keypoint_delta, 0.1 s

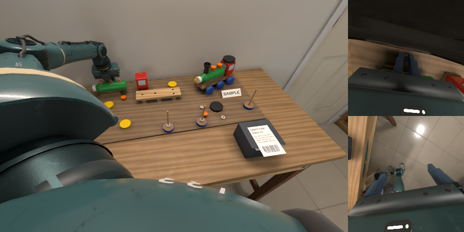R 461 318 22, 1 100 0, 77 -1 -64, 110. L -314 504 656, -3 98 21, 98 -1 18, 14. Base. Head 40 49. Camera 529, 0 75 66, 100 0 0

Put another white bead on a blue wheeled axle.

L500495500487500498513500502 B500500500 E499500
